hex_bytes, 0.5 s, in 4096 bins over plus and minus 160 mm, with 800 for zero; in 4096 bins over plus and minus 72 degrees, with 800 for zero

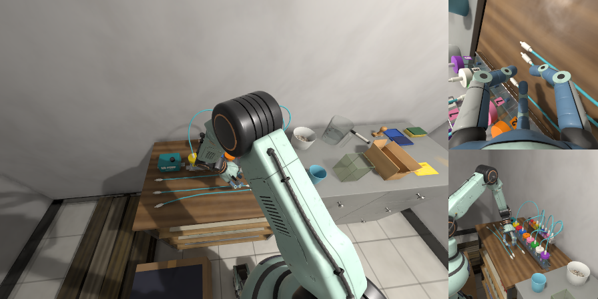R 88 682 381, 64 77 6, -76 64 -6, 25, tips 0 -21 147, 18 11 147, -18 10 146. Base. Head -6 50. Camera 1552, 0 77 64, 100 0 0

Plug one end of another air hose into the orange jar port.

827852A907F484684DDE98007F77FB7FC7FF801804803804800800800800800
